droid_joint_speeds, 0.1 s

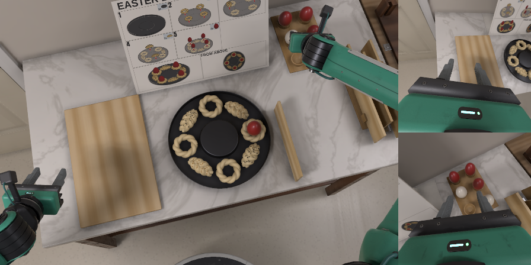R joints 69 69 -93 86 -142 44 74, 676 -601 119, 60 -33 -73, -48 -88 0, 59. L joints 82 58 -103 126 -148 47 64, 575 177 208, 65 -34 -68, -47 -88 0, 52. Torso joints 719. Base. Camera 227 -62 1149, 29 -13 -95, -43 -90 -1

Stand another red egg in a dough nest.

[0.01, -0.11, -0.06, -0.71, 0.76, -0.60, -1.05, 0.47, 0.00, 0.00, 0.00, 0.00, 0.00, 0.00, 0.00, 0.52, 0.000, 0.000, 0.000, 0.00]
